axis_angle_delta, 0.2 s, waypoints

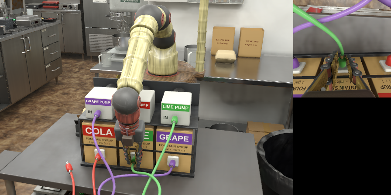R 729 71 75, -32 -4 -95, 14 -99 -1, 20. Base. Camera 1619 381 697, -89 -26 -38, -29 96 0

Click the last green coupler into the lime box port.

position: 0.0 0.0 0.1; rotation: -0.34 -0.94 0.05 0.1; gripper: 3.5
base: 0.0 0.0 0.0
